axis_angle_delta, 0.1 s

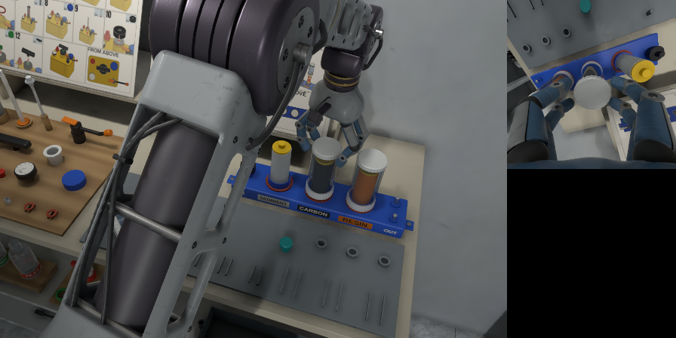R 930 -111 165, 0 0 -100, 28 96 0, 56, tips 18 -36 147, 18 36 147, -18 36 147, -18 -36 146. Camera 287 -162 748, 66 21 -72, 32 -95 2

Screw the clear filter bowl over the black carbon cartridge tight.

position: 0.0 0.0 0.0; rotation: -0.01 -0.01 1.00 28.5; gripper: 5.5; thumb: 0.0 -0.1 0.0; index: 0.0 0.0 0.0; middle: 0.0 0.0 0.0; ring: 0.0 0.0 0.0
